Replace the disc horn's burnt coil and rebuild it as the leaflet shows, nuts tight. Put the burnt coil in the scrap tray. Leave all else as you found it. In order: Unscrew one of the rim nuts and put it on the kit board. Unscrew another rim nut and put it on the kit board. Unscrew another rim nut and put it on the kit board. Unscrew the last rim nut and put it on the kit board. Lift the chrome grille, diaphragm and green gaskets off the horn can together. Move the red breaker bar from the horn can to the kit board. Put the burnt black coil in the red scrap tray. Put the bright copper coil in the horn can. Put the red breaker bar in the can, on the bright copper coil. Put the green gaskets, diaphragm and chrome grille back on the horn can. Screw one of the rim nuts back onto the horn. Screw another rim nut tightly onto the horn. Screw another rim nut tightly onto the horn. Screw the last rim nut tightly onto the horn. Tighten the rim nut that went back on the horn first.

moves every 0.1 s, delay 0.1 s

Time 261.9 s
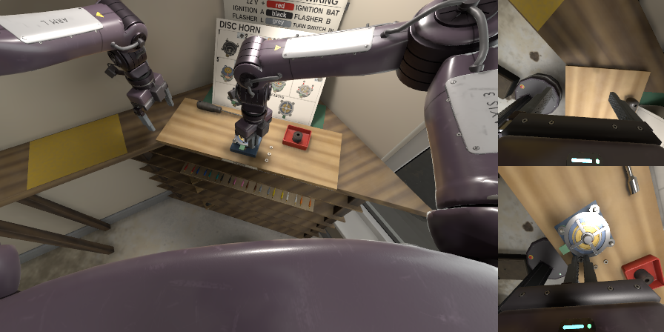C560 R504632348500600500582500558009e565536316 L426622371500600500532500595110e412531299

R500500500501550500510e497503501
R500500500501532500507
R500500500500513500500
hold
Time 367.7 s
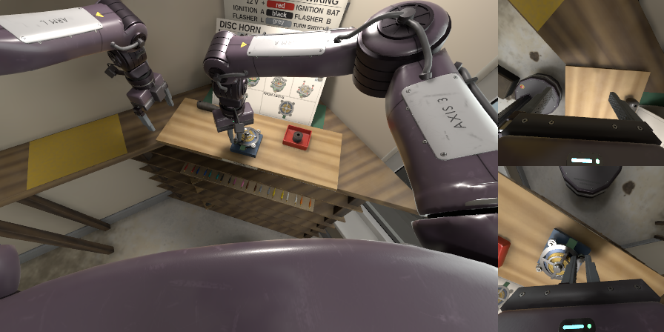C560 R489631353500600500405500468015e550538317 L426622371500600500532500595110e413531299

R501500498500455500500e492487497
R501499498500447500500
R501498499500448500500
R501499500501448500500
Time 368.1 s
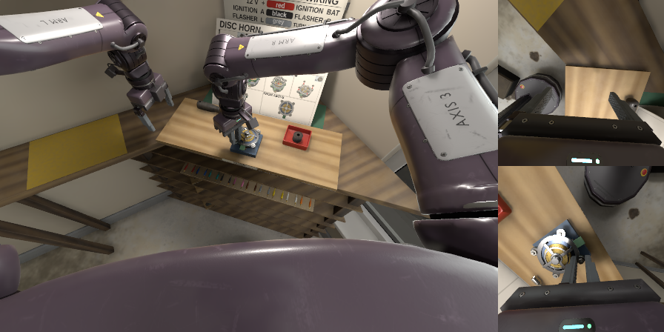C560 R489631352500600500443500418015e548532315 L426622371500600500532500595110e413531299

R501500499500447500500e490486495
R502499499500447500500
R502498499500448500500e493491496
R501499498500448500500e495497498
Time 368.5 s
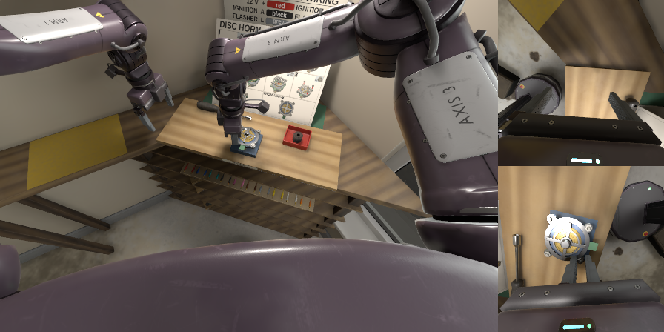C560 R489631353500600500519500402015e545526313 L426623371500600500532500595110e413531299

R501499499501447500500e497501500
R501500499500447500500e499502500
R501500499500448500500e498502500
R501499499500448500500e498502500
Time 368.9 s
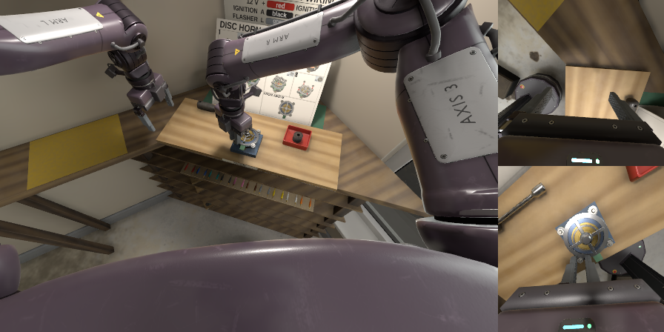C560 R489632353500600500584500445015e544526313 L426622371500600500532500595110e413531299

R501499498500447500500e498502500
R501499498500447501500e498503501
R501499499500447500500e498502500
R502499499500447500500e497502500
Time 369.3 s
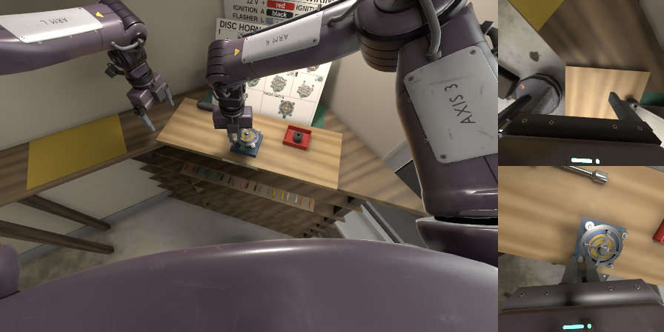C560 R489631352500600500598500522015e544526313 L426622371500600500532500595110e413531299

R502499499500447500500e498504501
R501499499500448501500e499503501
R501500499500448501500e498503501
R501500499501447500500e497502500
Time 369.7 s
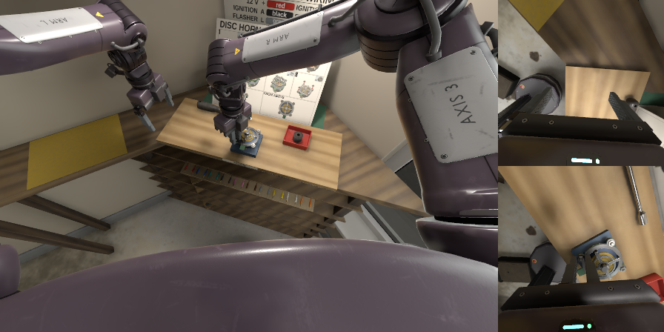C560 R489631352500600500552500585015e545526313 L426622371500600500532500595110e413531299

R501499499501447500500e497502500
R501499499500447500500e497502500
R502499499500447500500e497501500
R502499499500448500500e497502500
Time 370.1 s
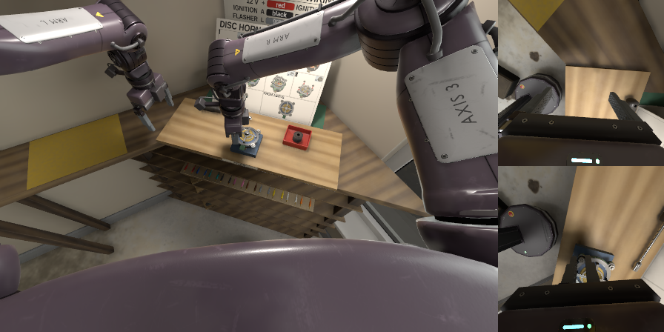C560 R489631353500600500474500597015e545525313 L426622371500600500532500595110e413531299

R501499498500451500485e496501500
R501499498500468500500
R501499499500487500500
hold
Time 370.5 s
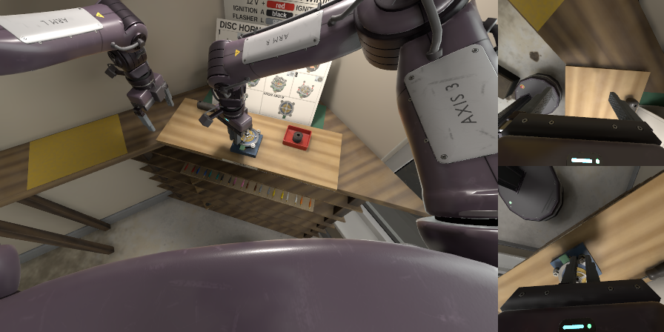C560 R489631352500600500426500568011e544525313 L426623371500600500532500595110e413531299

hold
hold
hold
R502500499500523500500
R502500499500545500500
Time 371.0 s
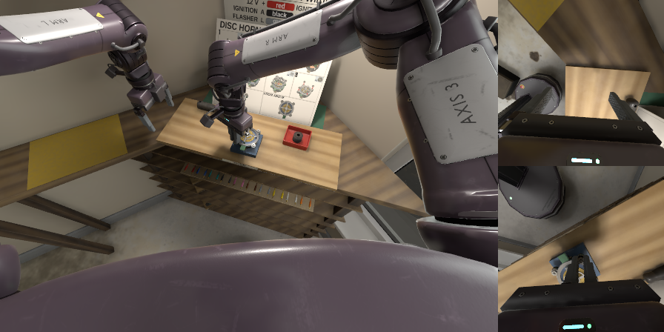C560 R489631353500600500434500575009e544526313 L426623371500600500532500595110e413531299

R502500499500552500500
R501500499500552500500
R501500499500553500500
R501500499500553501500
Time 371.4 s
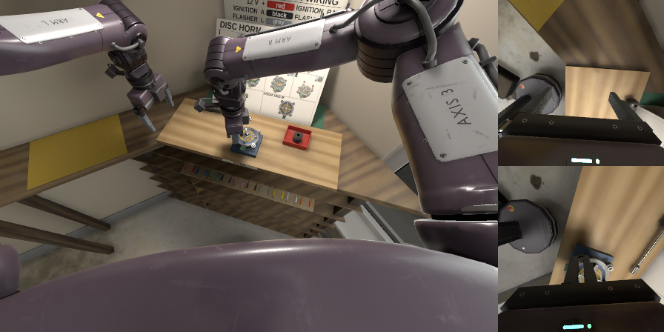C560 R489631353500600500498500600009e547531315 L426623371500600500532500595110e413531299

R502500499500553501500
R502500498500552500500
R502500499500552500500e499509501
R501500499500553500500
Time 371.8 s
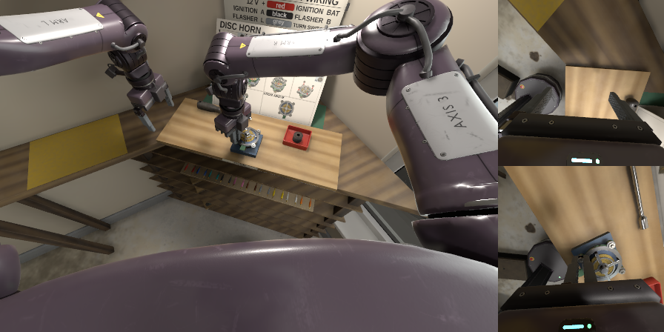C560 R489631352500600500577500564009e550537316 L426622371500600500532500595110e413531299

R502500499500553500500e497502500
R502500498500553500500e496500500
R502500498500553500500e496501500
R502500498500552500500e496501500
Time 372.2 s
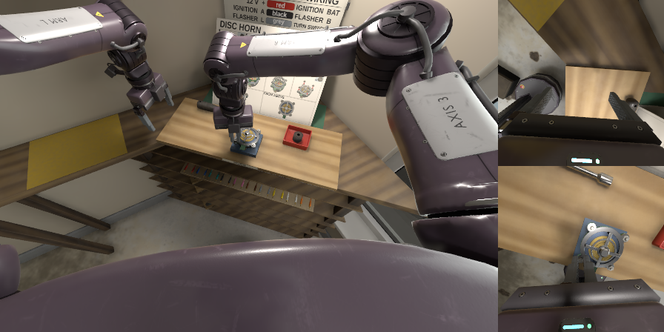C560 R489631353500600500599500488009e550538316 L426622371500600500532500595110e413531299

R502500498500552500500e496502500
R502500498500553500500e496502500
R502500498500553500500e496502500
R502500498499552500500e496503500
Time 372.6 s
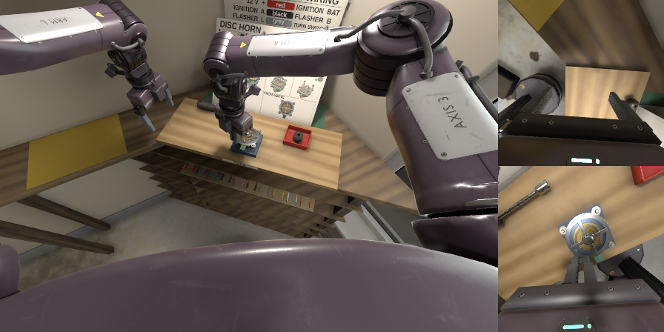C560 R489631353500600501568500427009e550538316 L426622371500600500532500595110e413531299

R502500498499552500500e496502500
R502500498500553500500e497502500
R502500498500553500500e496502500
R502500498500553500500e496502500
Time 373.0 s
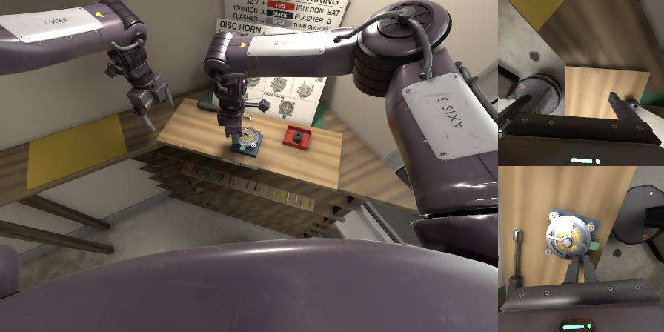C560 R489631353500600500485500401009e550538316 L426622371500600500532500595110e413531299

R502500498500553500500e496502500
R502500498500552500500e496501500
R502500498499552500500e497503500
R502500498499549500510e495503500
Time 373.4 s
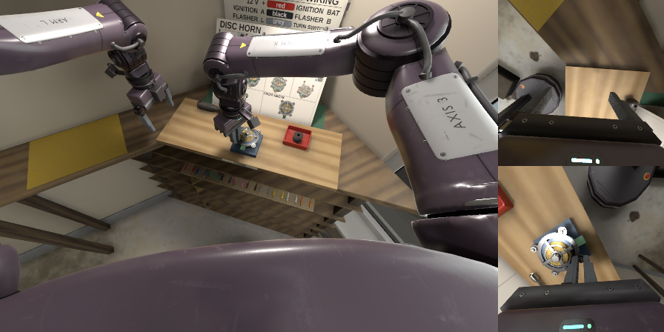C560 R489631353500600500419500442009e550538317 L426622371500600500532500595110e413531299

R502500498500532500506
R502500498500513500500
hold
hold
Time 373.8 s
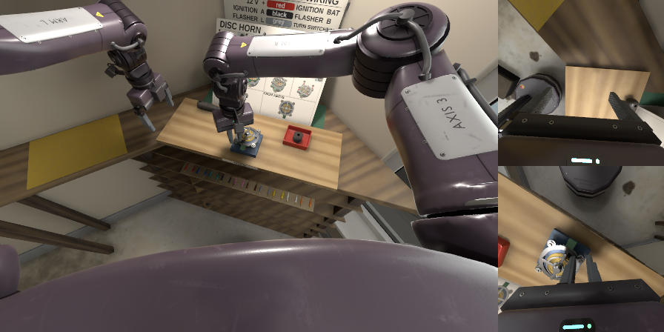C560 R489631352500600500405500468015e550539317 L426622371500600500532500595110e413530299

hold
hold
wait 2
R501499498500478500500e494491498
R501499498500455500500
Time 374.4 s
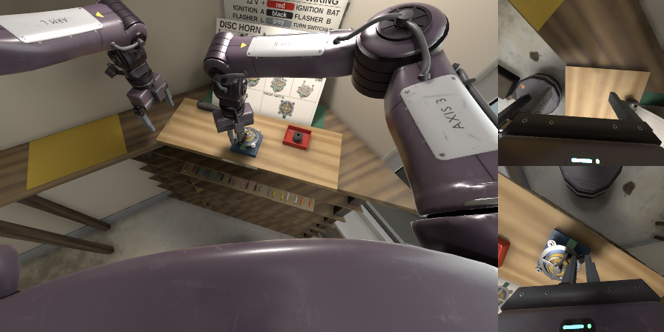C560 R489632352500600500407500464015e550539317 L426622371500600500532500595110e413531299

R500498499501448500500
R501499499500448500500
R502499499500447500500e491487496
R501499499500447500500
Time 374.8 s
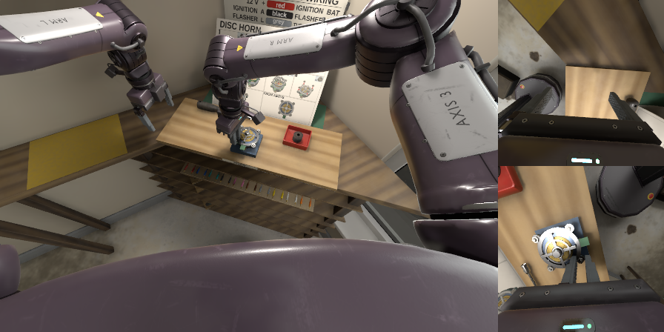C560 R489632352500600500469500405015e547531315 L426622371500600500532500595110e413531299

R501499499500447500500
R501499499500447501500
R501499498500448501500e495495498
R502499498501448500500e497501500
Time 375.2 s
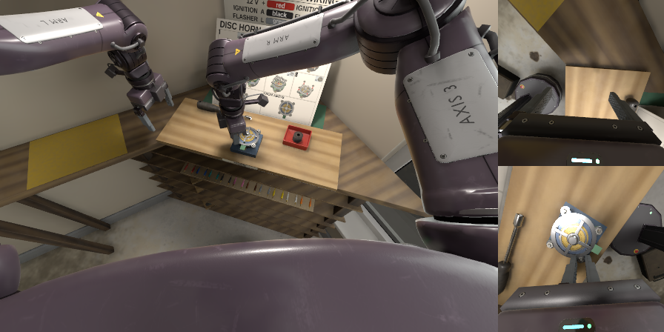C560 R489632352500600500538500408015e545527313 L426622371500600500532500595110e413531299

R502500499501447500500e498502500
R501500499500447500500e497503500
R501499499500448500500e496502500
R501499499500448500500e497501500
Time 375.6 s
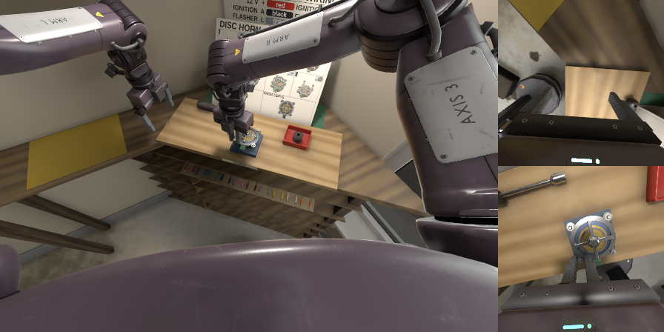C560 R489631352500600500596500472015e545526313 L426622371500600500532500595110e413530299

R501499499500447500500e498504501
R502499500500447500500e499505501
R501500499500447500500e499502500
R501499499500447501500e498501500
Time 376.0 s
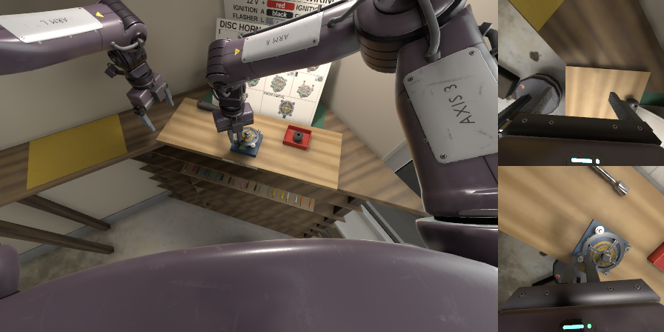C560 R489631352500600500586500550015e544526313 L426622371500600500532500595110e413531299

R501499499500448500500e498501500
R501499499500448500500e498504501
R501499500501447500500e498504501
R501500499500447500500e497500499
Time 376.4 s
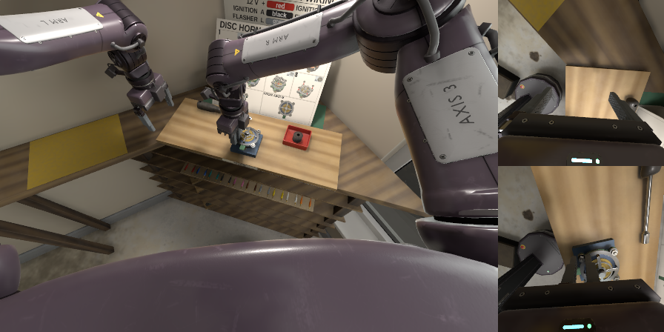C560 R489632353500600500524500597015e545526313 L426622371500600500532500595110e413531299

R501499499500447500500e497500499
R501499498500447500500e498502500
R502499498500447500500e499503501
R502499499500451500485
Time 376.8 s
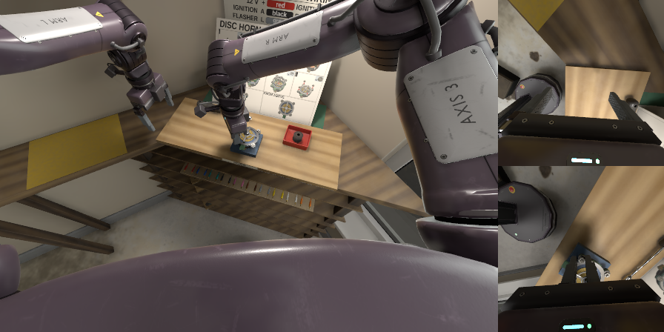C560 R489631352500600500447500585015e544526313 L426622371500600500532500595110e413530299

R501500499500469500500
R501499499500487500500
hold
hold
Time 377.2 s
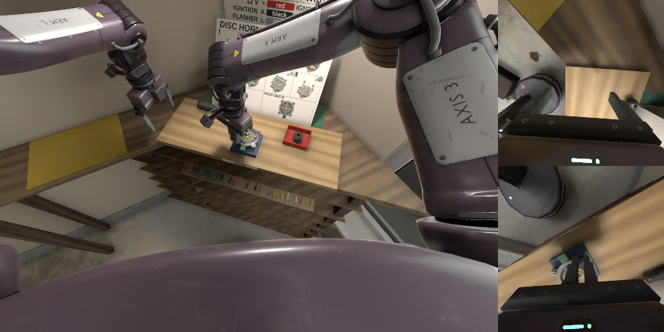C560 R489632353500600500424500565009e543524312 L426623371500600500532500595110e413531299

hold
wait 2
R501500498500523500500
R501500498500545500500
R501500498500552501500
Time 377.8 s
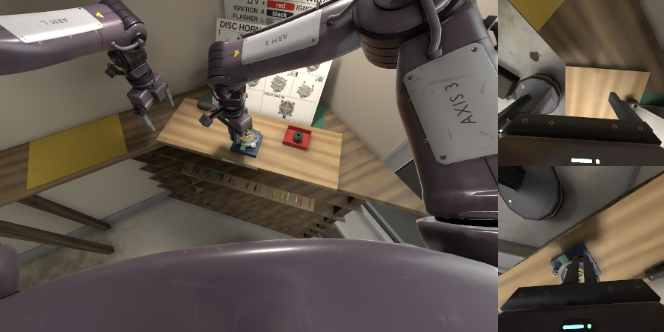C560 R489632353501600500442500581009e545527313 L426622371500600500532500595110e413531299

R501500499500553501500
R501500499500553500500
R501500499500552500500
R501500499500552501500
